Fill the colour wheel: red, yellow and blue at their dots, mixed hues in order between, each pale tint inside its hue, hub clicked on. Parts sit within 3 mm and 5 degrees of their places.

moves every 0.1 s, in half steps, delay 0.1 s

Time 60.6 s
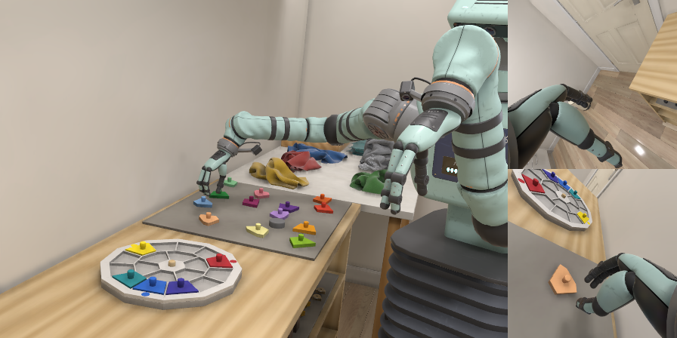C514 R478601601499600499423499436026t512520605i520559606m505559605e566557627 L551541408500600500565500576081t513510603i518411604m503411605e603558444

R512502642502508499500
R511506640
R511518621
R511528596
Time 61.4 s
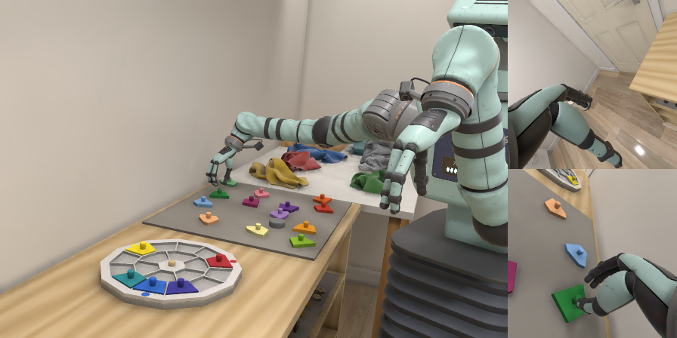C514 R480609647499600499420499440026t512520605i520559606m505559605e557558624 L551541408500600500565500576081t513510603i518411604m503411605e603558444

hold
hold
R503498501
R503500501t501504500i500496500m500497500
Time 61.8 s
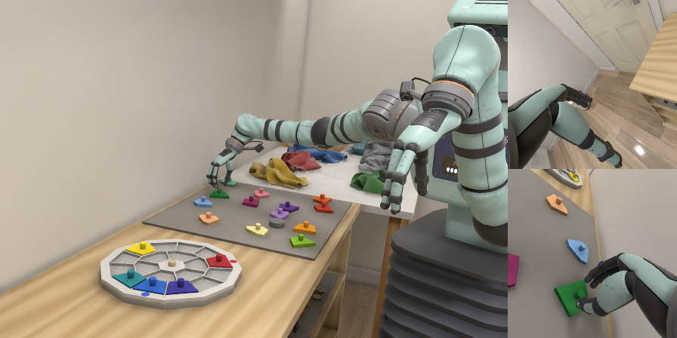C514 R480610648500600500420500440026t512520605i520559606m505559605e557558624 L551541408500600500565500576081t513510603i518411604m503411605e603558444

R502510499t501506500i500494500m500494500
R502518499t500506500i500494500
R502520499t500505500i500493500m500494500
R504516501t500505500i500493500m500494500
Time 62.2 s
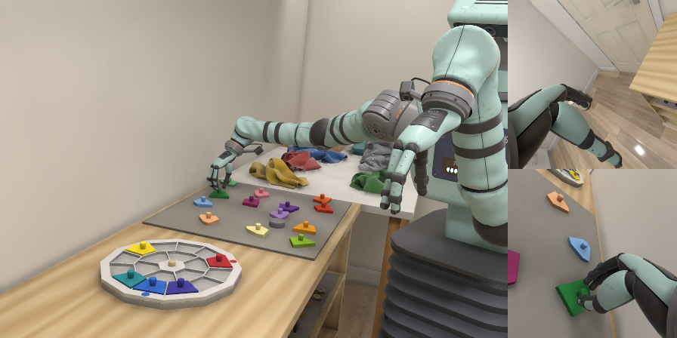C514 R480613648500600500420500440016t513525605i520553606m505554606e556560623 L551541408500600500565500576081t513510603i518411604m503411605e603558444

R504508501t500505500i500493500m500494500
Rt500503500m500499500
Rt500505498i499497498m500498498
Rt501510496i499495497m500495497
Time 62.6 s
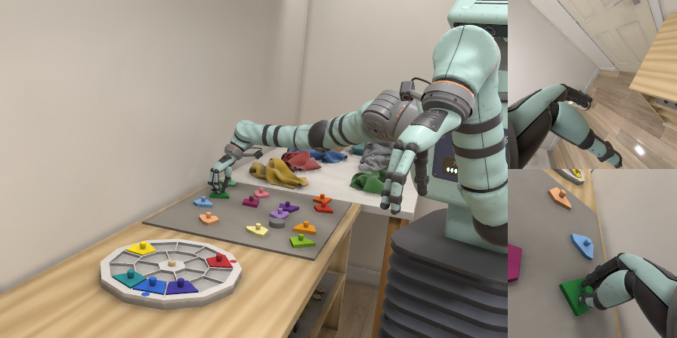C514 R480615648499600500420499440008t513528605i520548607m506550606e555561622 L551541408500600500565500576081t513510603i518411604m503411605e603558444

Rt501514495i498493497m499493497
Rt501511496i499494498m499494498
Rt501512496i498493498
Rm500494497
R502494499t501512496
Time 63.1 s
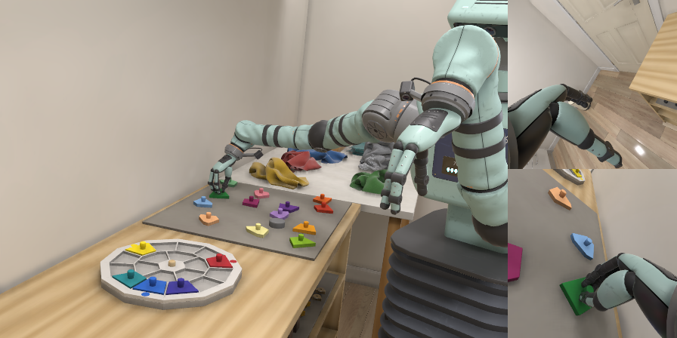C514 R480616648500600500420500440006t513530604i520547606m505549605e555561622 L551541408500600500565500576081t513510603i518411604m503411605e603558444

R502478499i499493497
R501460497
R497450486
R491448469500502500500
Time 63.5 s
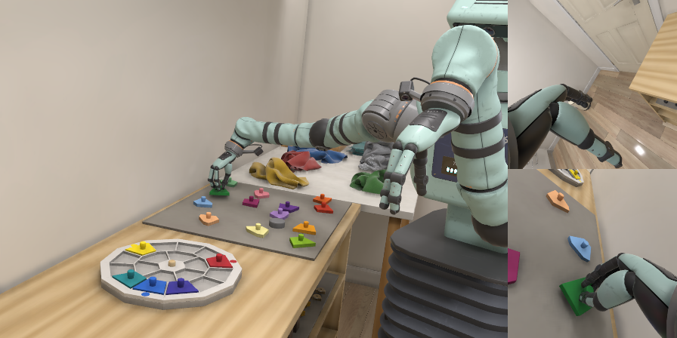C514 R480612648500600500420500440006t513530604i520547605m505549605e556559623 L550541408500600500565500576081t513510603i518411604m503411605e603558444

R483452447500508500500
R476458426498510501500
R467470406499512503500
R459482389499514503500
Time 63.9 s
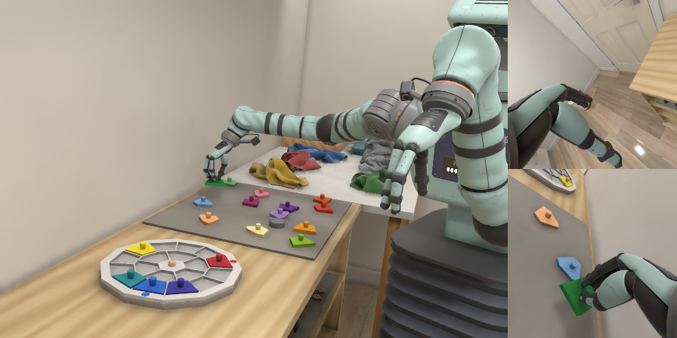C514 R476602637500600500417500444006t513530604i521547605m505549605e562556626 L551541408500600500565500576081t513510603i518411604m503411605e603558444

R457490384498514501500
R457494384498516501500
R459496383498516501500
R459496383498514501500
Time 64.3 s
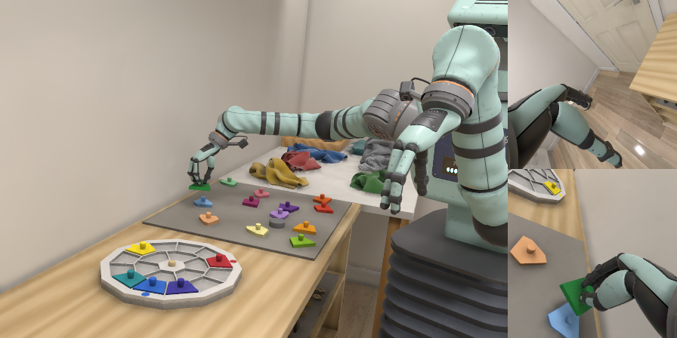C514 R468600615500600501412500452006t513530604i521547605m505549605e559553626 L551541408500600500565500576081t513510603i518411604m503411605e603558444

R459494383499514503500
R457494384499516503500
R457494384498516501500
R458494388500514500500
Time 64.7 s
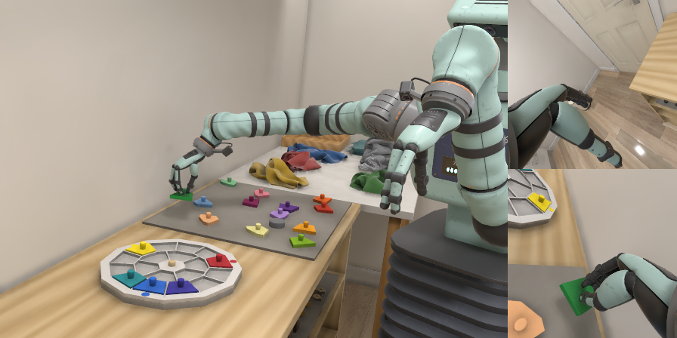C514 R458600590500600500407500463006t513530604i521546605m505549605e547549622 L551541408500600500565500576081t513510603i518411604m503411605e603558444

R466494404501512502500
R473494425499510503500
R482494449499508503500
R489492470
